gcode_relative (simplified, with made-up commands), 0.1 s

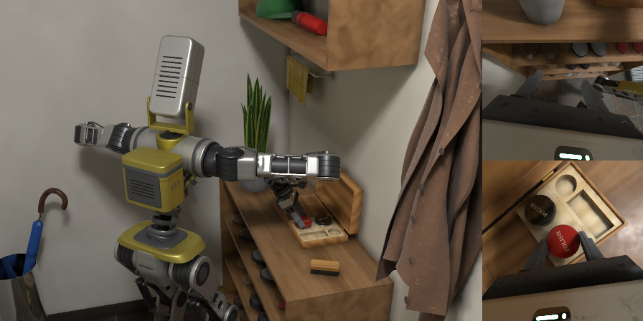R 327 -356 49, 17 -51 -84, -95 -31 0, 61. L 359 142 95, 34 -55 -76, -88 -48 -4, 75. Base. Camera -1249 -1000 1054, 79 45 -41, 49 -87 -1

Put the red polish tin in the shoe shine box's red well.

T1 G91 G1 X0.0 Y0.0 Z-2.0 A0.0 B0.0 C0.0 S50.0
